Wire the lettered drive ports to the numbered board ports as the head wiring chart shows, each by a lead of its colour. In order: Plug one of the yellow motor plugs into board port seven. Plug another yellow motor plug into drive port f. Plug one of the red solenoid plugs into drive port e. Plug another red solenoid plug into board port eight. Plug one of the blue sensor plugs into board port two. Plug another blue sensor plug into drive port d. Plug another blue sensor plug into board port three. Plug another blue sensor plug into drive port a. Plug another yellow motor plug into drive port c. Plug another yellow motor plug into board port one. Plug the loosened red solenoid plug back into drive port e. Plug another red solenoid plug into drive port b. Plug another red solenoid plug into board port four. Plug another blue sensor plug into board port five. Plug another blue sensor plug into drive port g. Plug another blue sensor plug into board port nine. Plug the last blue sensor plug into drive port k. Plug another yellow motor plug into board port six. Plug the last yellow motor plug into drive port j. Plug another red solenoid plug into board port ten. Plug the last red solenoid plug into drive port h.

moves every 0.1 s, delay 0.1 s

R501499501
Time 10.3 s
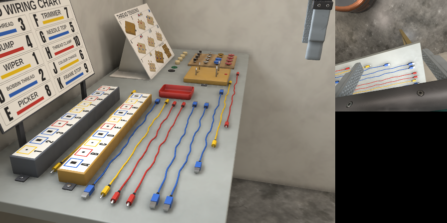C523 R560531387500600500469500405110

B504502500
B513506500
B526511500
B539516500
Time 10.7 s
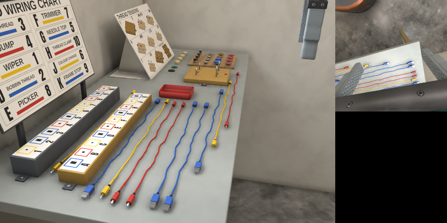C523 R557530387500600500469500405110

R500499500 B548520501
B554523501
B556524501
B555523500
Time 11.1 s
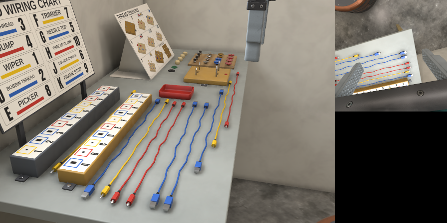C523 R533531385500600500469500405110

B551521500
B544518500
B533514501
B520509501
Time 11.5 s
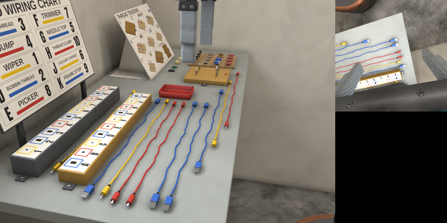C523 R510531382500600500469500405110

hold
hold
hold
hold
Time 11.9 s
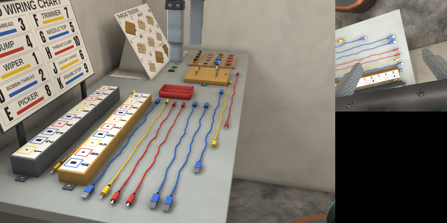C523 R509530382500600500469500405110

R492500505500505500460
R485500510500510501460
R474507516501517502460
R464516520501522503460
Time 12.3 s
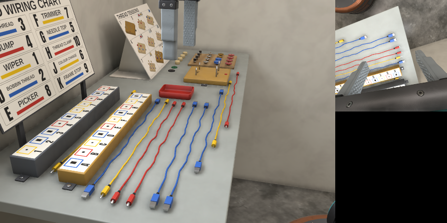C523 R504531385499600500460500408069

R455527525502527503460
R448534529502531503460
R444540531503534503500
R443543532503535503500
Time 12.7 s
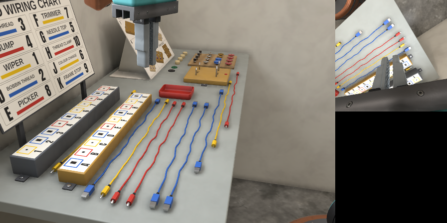C523 R490540392497600503436500424006

R444546532504534503500
R444547532504534503500
R445549531504533503500
R446550530504533502500
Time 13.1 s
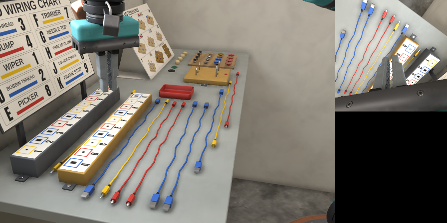C523 R468558404497600508408500460006

R448551530504532502500
R449552529504531501500
R451553528504530501500
R454552527504528501500
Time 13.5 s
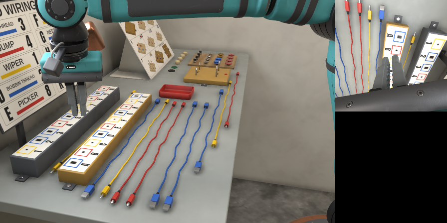C523 R452574413499599513400500491006

R461549523504524500500
R468543520503520500500
R478536515502514500500
R486527511501509500500
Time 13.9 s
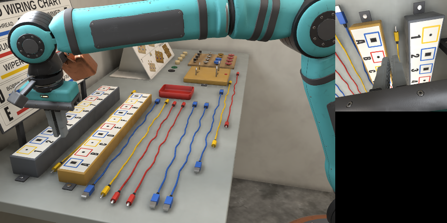C523 R439590421504599516402501519006

R494516507
R498507504500502501500
hold
hold
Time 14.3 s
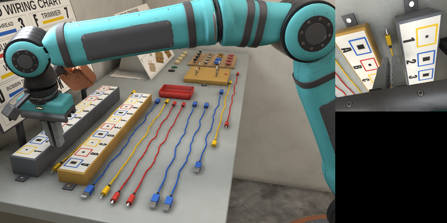C523 R436596423504599517403500525006

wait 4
R502497501
hold
hold
hold
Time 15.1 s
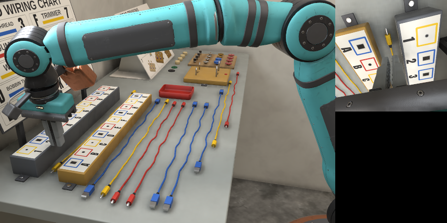C523 R437596423504599517403500525006

hold
R502504504500500500494
R502510507
R503517508
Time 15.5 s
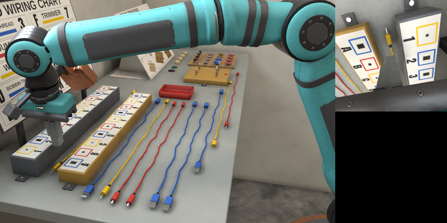C523 R437597424504599517403500525000

R502521506
R502522504
R501520502
R501516501
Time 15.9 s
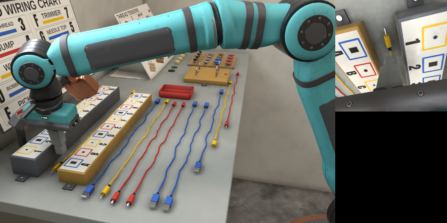C523 R437605425504599517403500525000

R501511500
R500506496
R499502492
R498500486
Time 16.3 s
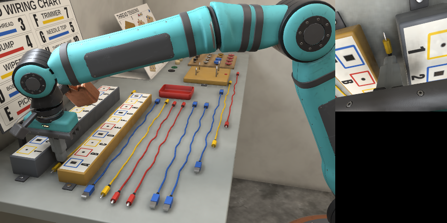C523 R437608424504599517403500525000

R497499482
R495499476
R494499473
R493499471
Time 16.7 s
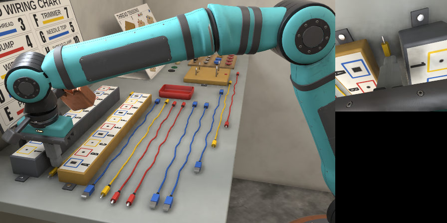C523 R435608417504598517403500525000

R494499473
R495499476
R497497481
R498489488498500500500
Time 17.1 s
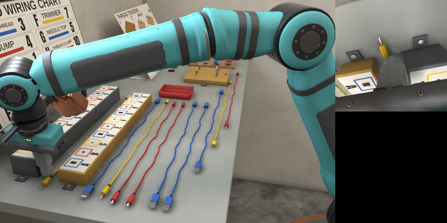C523 R433608409504598517403500525000

R499481494496500500521
R500474498490500501500
R500473499484501502500
R499477499477501503500
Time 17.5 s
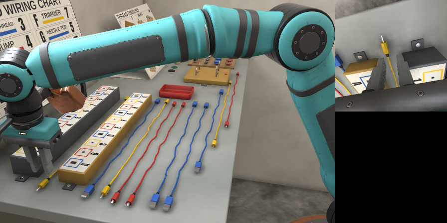C523 R432602407504600508403501525021

R499482499474501503500
R499488499474501503500
R498492499476501503500
R499495499481501503500
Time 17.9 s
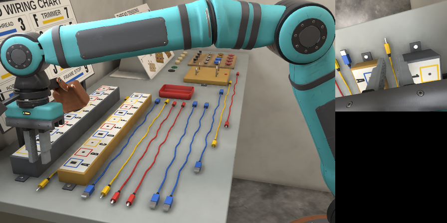C523 R431597406500598482403505525021

R499497499486501502500
R500497500491501501500
hold
hold
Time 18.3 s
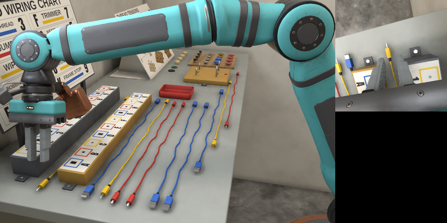C523 R431597406498594466404507526021

hold
hold
R503505498500498502503
R505512495500496504500
R507520493499495505500
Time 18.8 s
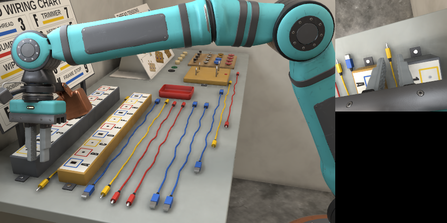C523 R431598405497594466403506525024

R506523492499495505500
R505523494499496505500
R504521495
R503518498499499502500
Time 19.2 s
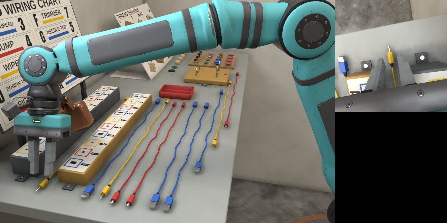C523 R432606403494593465402501519024

R502515500499500501476
R501508500
hold
hold
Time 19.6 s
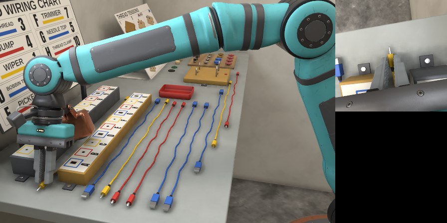C523 R433609402493593464402500519011

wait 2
R501496500
R502485500501499500500
R509471501501494500500
R520458503501489500500
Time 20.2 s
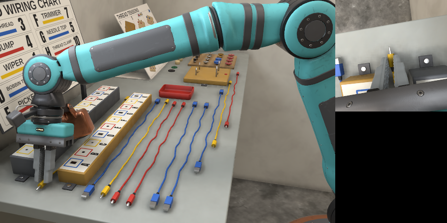C523 R433607402493593464402500518011

R536459510501481500500
R547467517501476500500
R548486521501475500500
R541502520500479500500
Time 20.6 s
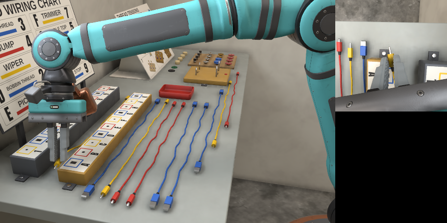C523 R447595406502594465400499493011

R526514513500486499500
R514516507500493499510
R506511502
hold
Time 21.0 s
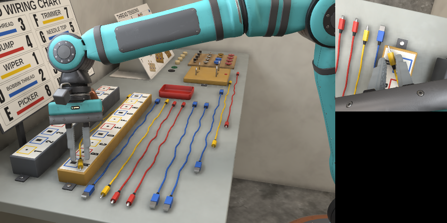C523 R453600409507594465402500481021

hold
R501497501
R500488503498500500500
R499478507496500499500
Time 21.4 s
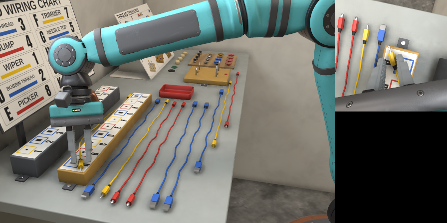C523 R453600409507594465402500480021

R498473513491500498500
R497474517487500497500
R496480518485500497500
R497486515487500498500
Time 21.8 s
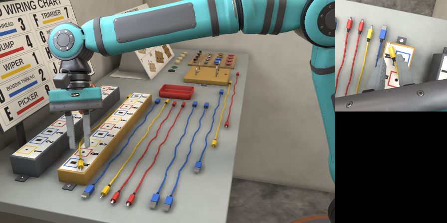C523 R452592413509589456402500481021

R499491510491500499500
hold
hold
hold
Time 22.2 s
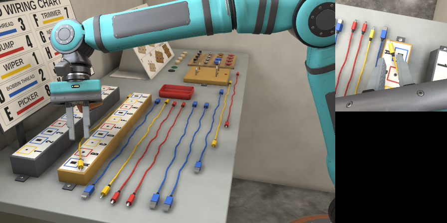C523 R451589417510584447402499480021

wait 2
R502504494501499500500
R503509489502498500500
R504515483502496500500
R504519482502496500500
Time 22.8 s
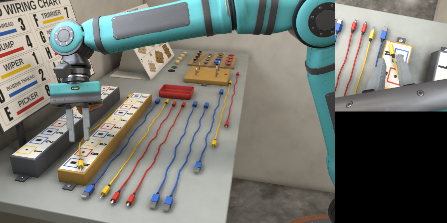C523 R452592414511585448402500479021

R504521485501496500500
R503520489
R503517494
R502512497
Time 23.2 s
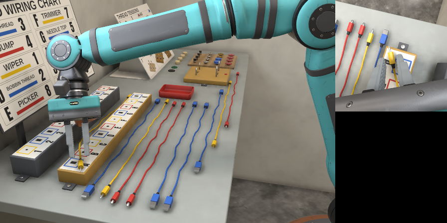C523 R453599409513586450403500475021

R502507499
hold
hold
R501500501501500500479
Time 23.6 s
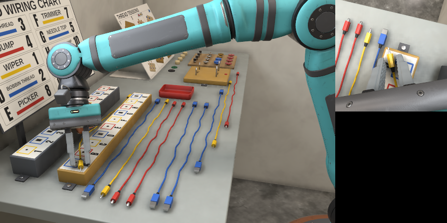C523 R453601409513586450403500475021

hold
hold
hold
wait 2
R501491502501499501500
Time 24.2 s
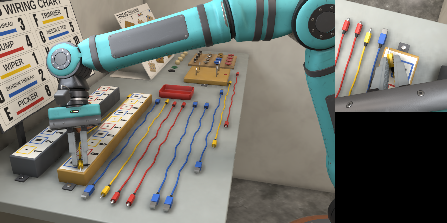C523 R453601409513586450403500475011

R501482506503498501500
R498475518509495503500
R496474532516493506500
R493476547524489509500
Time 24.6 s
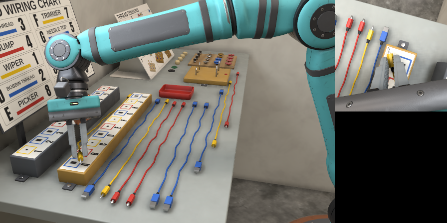C523 R452595414513590459404500471011

R491477557529487512500
R489479563533486514500
R489480566534486516500
R489482568534485518500
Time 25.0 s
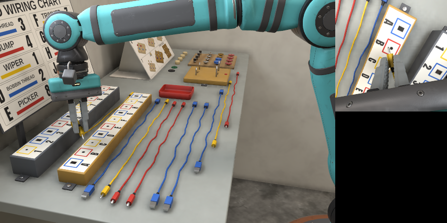C523 R449590430505599488409499458011

R489483568533484520500
R489487568532484522500
R488489568531484523500
R488492568530483525500
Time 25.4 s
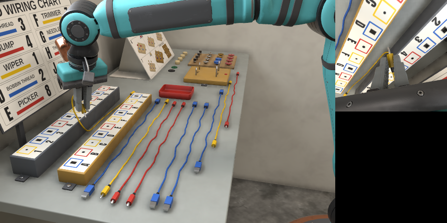C523 R445585456478593528420499440011

R488494567528483526500
R488498564526482526500
R489502560523483526500
R489507551519484523500
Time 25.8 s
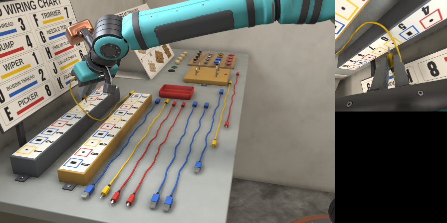C523 R441584478447571547433499425011

R490511542515485520500
R492514529510489514500
R494515518506492509500
R497511508
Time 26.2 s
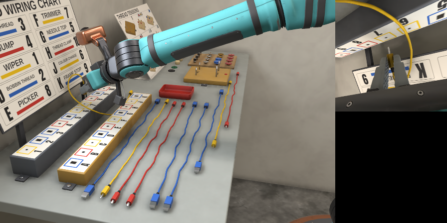C523 R437588490429552547445500417011

R499506504
hold
R501499500500500501500
hold
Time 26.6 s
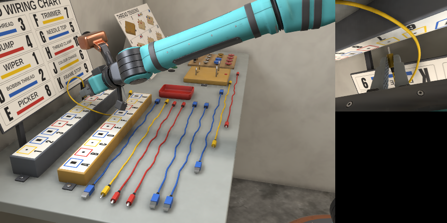C523 R437590491427551546446499416011

hold
hold
R501499500
hold
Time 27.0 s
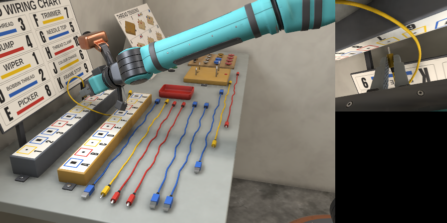C523 R437590491427550546446499416011

hold
hold
R500501499501500500500
R499503499501500499500
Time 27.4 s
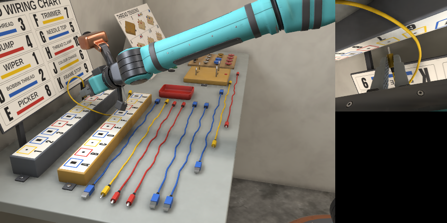C523 R437590491427550546446499416011

R499506499
R500506500
R501507500
R501508500
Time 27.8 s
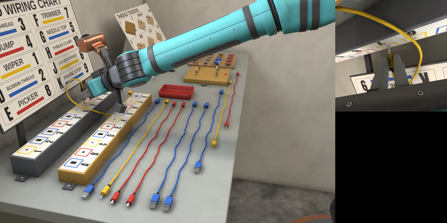C523 R436592491428551547446500416011

R501509500
R500511501
R500511501
R500511501
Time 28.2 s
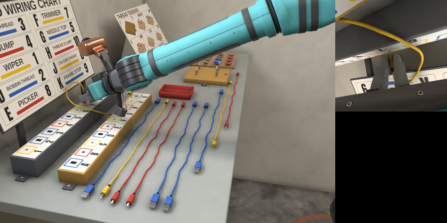C523 R437595490427550547446500416011

R500511501
R500509501
R500502501
R500498501
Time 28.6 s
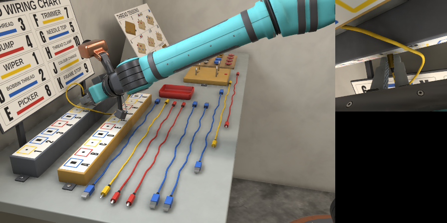C523 R436596490427550547446500416011

R500497501
hold
hold
hold
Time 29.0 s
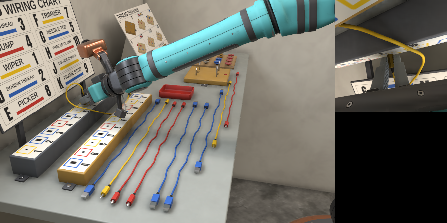C523 R436596490428551547446500416011

R501497501500500501517
hold
hold
hold
R501497499
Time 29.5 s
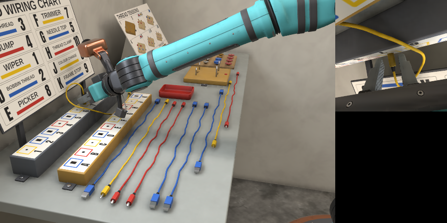C523 R436595491428551547446500416028

R507492496
R514484493500499499500
R524474490499497498500
R531467490498495496500
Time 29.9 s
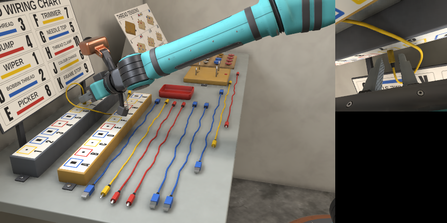C523 R440591489427551546447500415028

R530469495497493494500
R526474500496491492500
R521480504496489491500
R519482506496488491500
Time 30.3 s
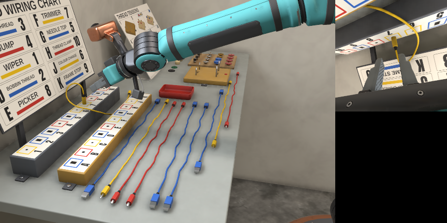C523 R449583488428559537455501411028

R519481506496488492500
R519482510496486490500
R519483514496482487500
R518484519496479485500
